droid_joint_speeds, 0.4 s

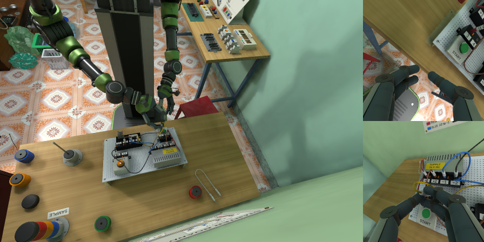R joints -46 -17 95 85 -35 26, 370 150 134, 67 58 -47, 55 -81 -22, 0, tips 0 -7 145, 12 8 146, -12 0 143. L joints 5 -50 101 118 -32 17, 241 186 37, 61 7 -79, 60 -69 40, 16, tips 0 17 145, 12 -16 146, -12 -16 147. Torso joints 738. Base. Camera 733 119 801, -49 16 -86, 9 99 13

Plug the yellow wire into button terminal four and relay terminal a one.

[0.01, 0.02, -0.07, 0.09, 0.02, -0.01, 1.00, 0.000, 0.000, 0.000, 0.000, 0.000, 0.000, 0.000, 0.000, 0.000, 0.00, 0.00, 0.00, 0.00, 0.00, 0.00, 0.87, 0.000, 0.000, 0.000, 0.000, 0.000, 0.000, 0.000, 0.000, 0.000, 0.000, 0.000, 0.000, 0.000]
